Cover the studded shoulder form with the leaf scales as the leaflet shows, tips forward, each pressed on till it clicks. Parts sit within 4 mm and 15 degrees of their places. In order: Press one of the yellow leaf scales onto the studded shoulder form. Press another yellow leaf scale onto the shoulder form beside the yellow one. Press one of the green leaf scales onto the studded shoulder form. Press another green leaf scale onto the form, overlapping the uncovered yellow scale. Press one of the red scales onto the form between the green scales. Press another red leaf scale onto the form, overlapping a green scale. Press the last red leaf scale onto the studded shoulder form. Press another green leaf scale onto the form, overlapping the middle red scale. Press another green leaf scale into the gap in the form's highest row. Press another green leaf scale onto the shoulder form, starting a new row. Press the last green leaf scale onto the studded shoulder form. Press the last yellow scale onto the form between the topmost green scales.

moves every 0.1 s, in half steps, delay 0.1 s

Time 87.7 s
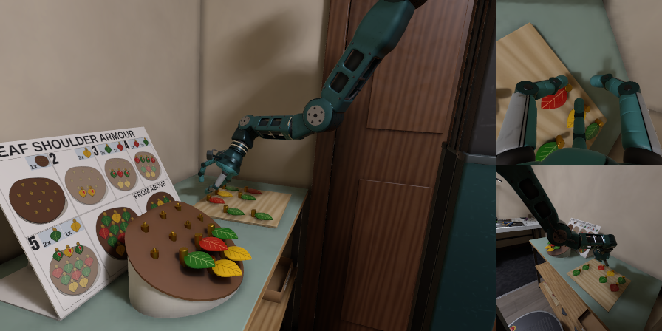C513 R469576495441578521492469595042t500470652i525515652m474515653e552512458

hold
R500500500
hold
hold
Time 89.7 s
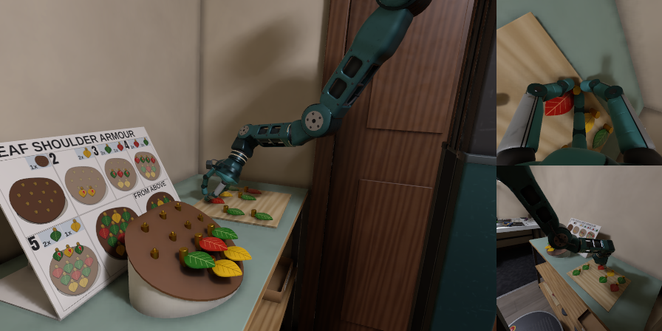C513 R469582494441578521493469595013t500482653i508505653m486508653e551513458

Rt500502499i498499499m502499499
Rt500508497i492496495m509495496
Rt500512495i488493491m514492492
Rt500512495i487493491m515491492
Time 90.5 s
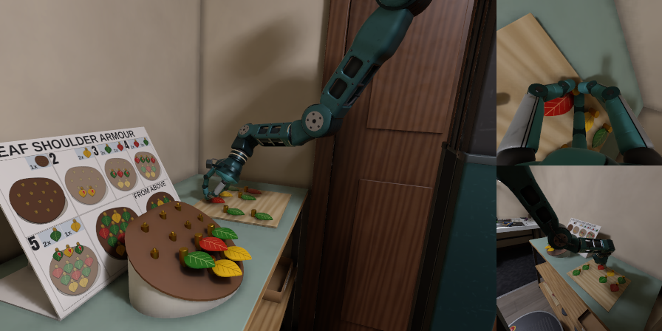C513 R470579494441578521493469595008t500484652i505503651m487507652e552514457

R510452469
R518450441
R522452419t500513494i487493492m515490491
R525460402501498502500t500514493i485492490m517489489
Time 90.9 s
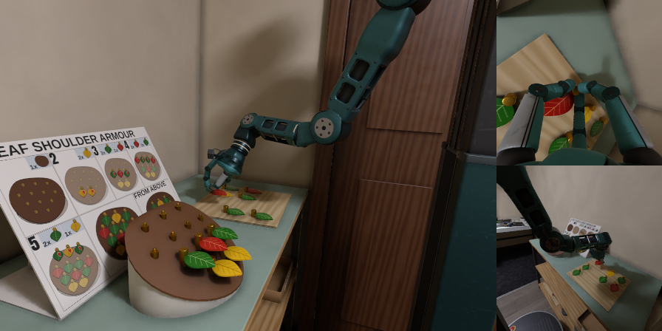C513 R473570484441578521493469595008t500484652i505503651m487507652e559519449

R525464395t500516491i484491488m519488487
R522468392t500516492m519488488
R518470393m519488488
R515474392i485491489m519488488
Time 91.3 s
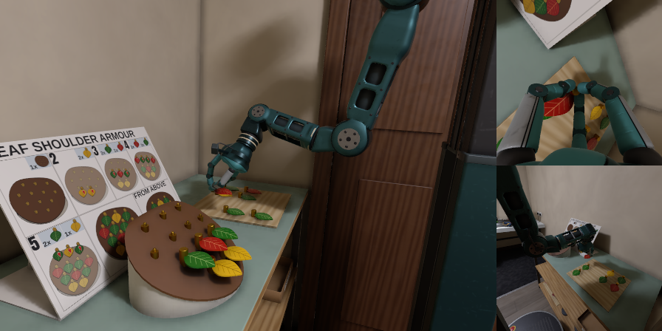C513 R478563459440577522493468594007t500484652i505503651m488507652e569523438

R514476390501498502500
R508476389t500513493i488493492m516489490
R506476389499498503500t500511494i491495494m513491492
R501478390t500511495m513491492
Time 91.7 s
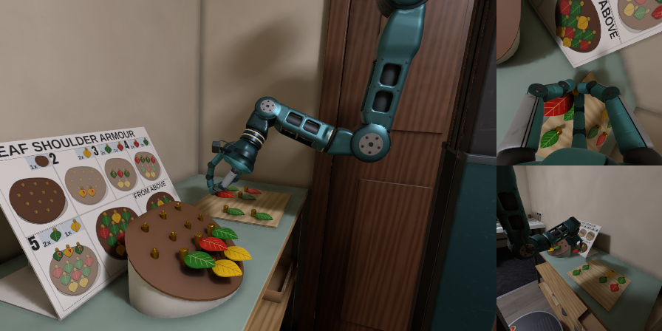C513 R479558439440577522492467594008t500484652i505503651m488507652e576524433

R497478387499500503500m513491492
R493480388i490494494m513491492
R490480388499498503500m513491492
R484482389m512491492
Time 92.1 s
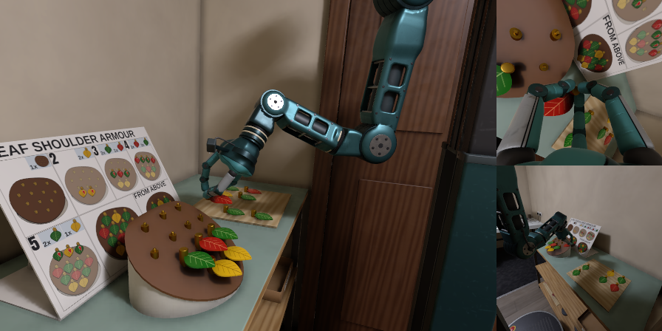C513 R478554416438576522493467594008t500484652i505503651m488507652e575523430

R480482390m512490492
R475484391500498500500m512490492
R472486390m512490492
R467488394499498503500m512490492
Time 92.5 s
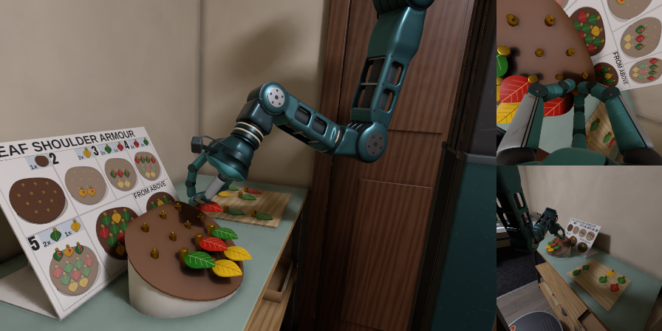C513 R472550391438575522493466594008t500484652i505503651m488507652e565522423

R463490394t500512494i489494493m513490492
R463496404t500514493i487493492m515488490
R463502416t500516492i486492490m517487488
R471514437i485491489m518487487
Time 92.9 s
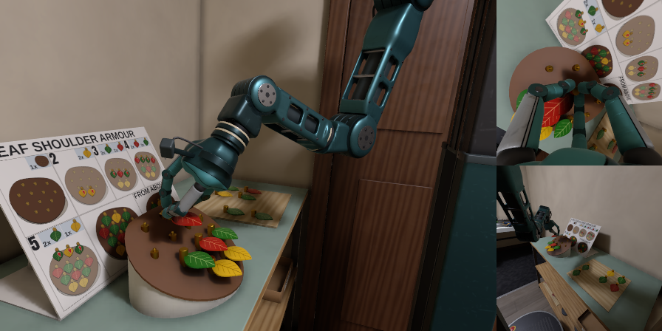C513 R466550374437574522493466594008t500484652i505503651m488507652e554517413

R479522456m518487488
R490524478t499516491i485492490m518487488
R495520493t499514493i488493493m515488491
R498512501501498502500t499511494i491495494m512490492
